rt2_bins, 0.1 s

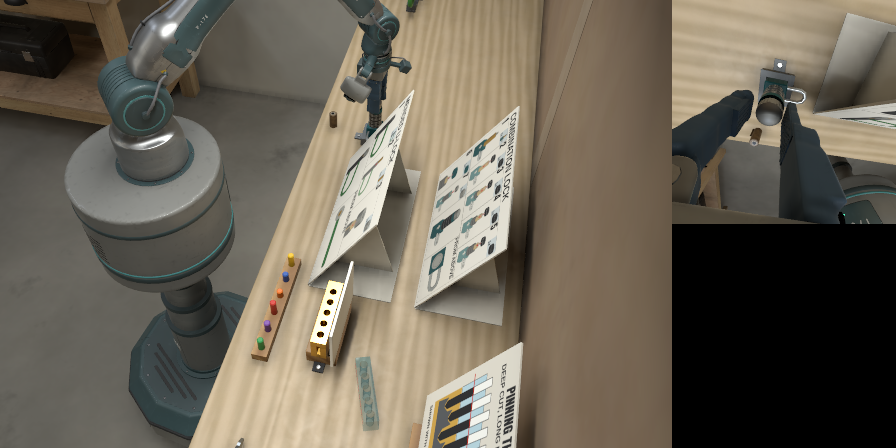R 596 -98 129, 0 1 -100, -85 -53 0, 38. Base. Camera -266 -1049 1200, 39 51 -77, 78 -62 -1

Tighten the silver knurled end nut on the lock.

0 130 128 127 129 129 150 207 128 128 128
